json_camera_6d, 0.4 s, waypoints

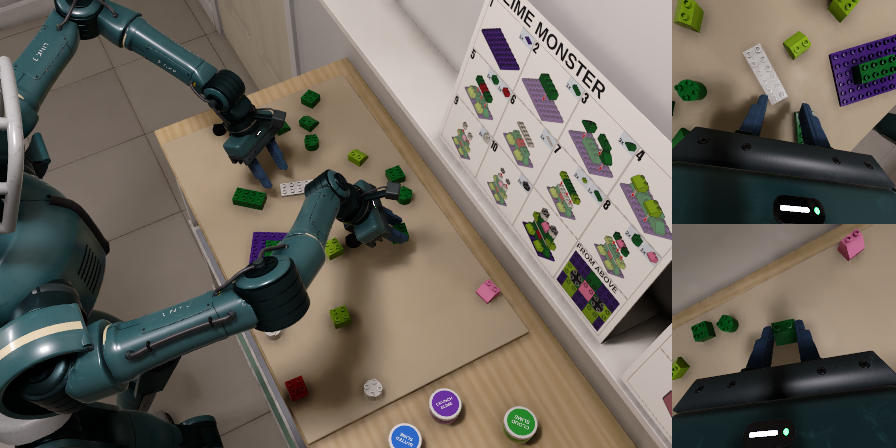R 116 10 1391, 63 30 71, 23 81 -55, 30. L -126 -103 1487, 39 69 61, -53 71 -46, 44. Base. Camera 1242, -4 -56 -83
{"right": {"position": [0.116, 0.010, 1.391], "rotation": [0.741, -0.506, -0.441, 0.226, 0.807, -0.546], "gripper": 0.030}, "left": {"position": [-0.126, -0.103, 1.487], "rotation": [0.753, 0.148, -0.641, -0.533, 0.709, -0.462], "gripper": 0.044}, "base": [0.000, 0.000, 0.000]}

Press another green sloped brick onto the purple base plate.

{"right": {"position": [-0.002, 0.017, 1.387], "rotation": [0.759, -0.428, -0.491, 0.110, 0.827, -0.551], "gripper": 0.018}, "left": {"position": [-0.125, -0.194, 1.553], "rotation": [0.878, -0.378, -0.293, 0.165, 0.815, -0.556], "gripper": 0.044}, "base": [0.000, 0.000, 0.000]}
